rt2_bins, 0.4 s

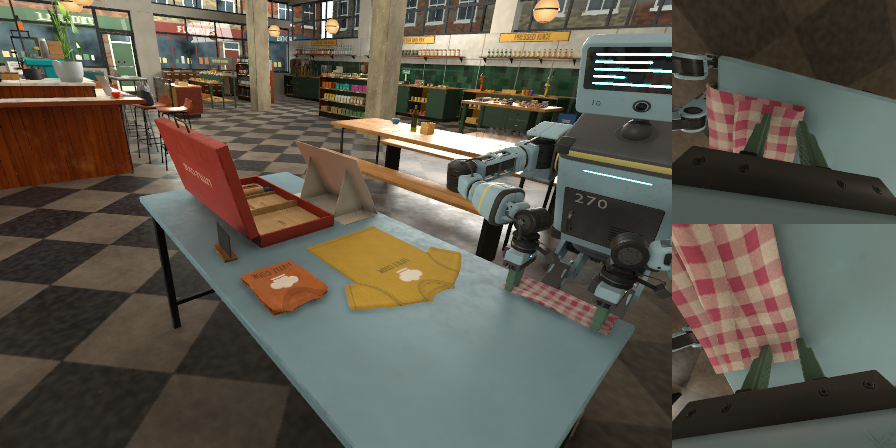R 476 -89 14, 1 0 -100, 100 1 1, 35. L 466 130 15, 0 1 -100, 100 1 0, 35. Base. Camera 1462 234 588, -59 -69 -41, -77 64 4

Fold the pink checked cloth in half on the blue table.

0 128 128 126 128 128 128 175 128 128 125 128 128 128 180 128 128 128
